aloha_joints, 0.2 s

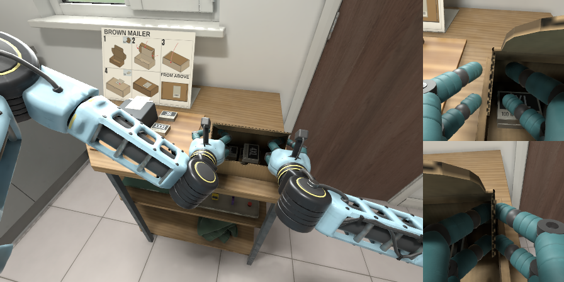R joints 60 41 -76 132 -1 -92 172, 521 -101 101, 94 -2 -34, -4 -100 -3, 0, tips 19 -6 130, 19 7 131, -19 7 131, -19 -7 130. L joints 120 26 -130 131 -155 82 38, 522 90 101, 94 2 -34, 3 -100 3, 21, tips 19 19 131, 19 -18 131, -19 -20 131, -19 18 130. Torso joints 513. Base. Head 11 43. Camera 134 17 458, 72 15 -68, 20 -98 0
[2.092, 0.447, -2.261, 2.285, -2.700, 1.439, 0.656, 0.19, 0.019, 0.019, 0.131, 0.019, -0.018, 0.131, -0.019, -0.020, 0.131, -0.019, 0.018, 0.130, 1.051, 0.715, -1.329, 2.312, -0.014, -1.603, 3.005, 0.00, 0.019, -0.006, 0.130, 0.019, 0.007, 0.131, -0.019, 0.007, 0.131, -0.019, -0.007, 0.130, 0.513, 0.000, 0.000, 0.000, 0.201, 0.749]

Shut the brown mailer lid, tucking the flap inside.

[2.166, 0.519, -2.221, 2.340, -2.557, 1.347, 0.549, 0.20, 0.019, 0.019, 0.131, 0.019, -0.019, 0.130, -0.019, -0.019, 0.132, -0.019, 0.018, 0.130, 1.050, 0.716, -1.329, 2.313, -0.015, -1.603, 3.008, 0.00, 0.019, 0.004, 0.125, 0.019, -0.010, 0.122, -0.019, -0.012, 0.120, -0.019, 0.012, 0.120, 0.513, 0.000, 0.000, 0.000, 0.201, 0.749]
